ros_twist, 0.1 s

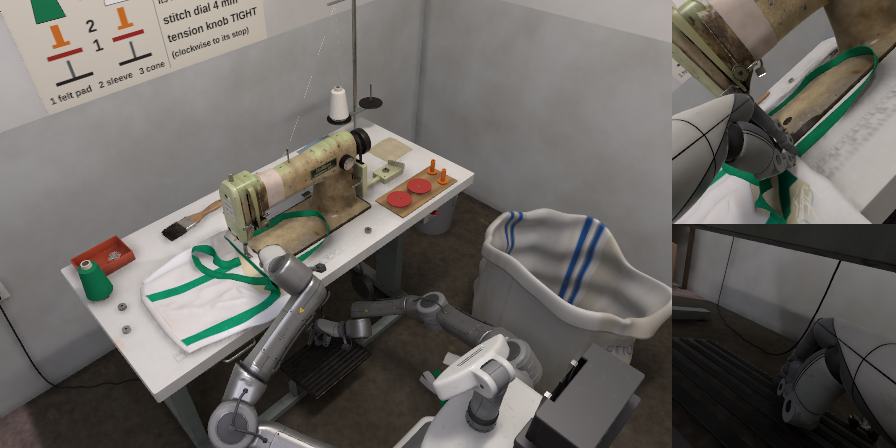R 810 -87 116, 33 45 -83, 85 24 47, 0, tips 22 47 87, 19 49 134, 7 47 80, -11 44 71. L 656 104 777, 30 -7 -95, -91 27 -31, 0, tips 18 -47 134, 26 -56 136, 6 -52 135, -11 -46 62. Base. Camera -171 599 1776, 57 -49 -66, -68 -73 -4

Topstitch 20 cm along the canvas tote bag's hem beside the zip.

right_twist: {linear: {x: 0.000, y: 0.000, z: 0.000}, angular: {x: 0.00, y: 0.00, z: 0.00}}
right_gripper: {position: 0.000}
right_thumb: {thumb_x: 0.000, thumb_y: 0.000, thumb_z: 0.000}
right_index: {index_x: 0.000, index_y: 0.000, index_z: 0.000}
right_middle: {middle_x: 0.000, middle_y: 0.000, middle_z: 0.000}
right_ring: {ring_x: 0.000, ring_y: 0.000, ring_z: 0.000}
left_twist: {linear: {x: 0.031, y: 0.002, z: -0.001}, angular: {x: 0.00, y: 0.00, z: 0.00}}
left_gripper: {position: 0.000}
left_thumb: {thumb_x: 0.000, thumb_y: 0.000, thumb_z: 0.000}
left_index: {index_x: 0.000, index_y: 0.000, index_z: 0.000}
left_middle: {middle_x: 0.000, middle_y: 0.000, middle_z: 0.000}
left_ring: {ring_x: 0.000, ring_y: 0.000, ring_z: 0.000}
cmd_vel: {linear: {x: 0.000, y: 0.000}, angular: {z: 0.00}}
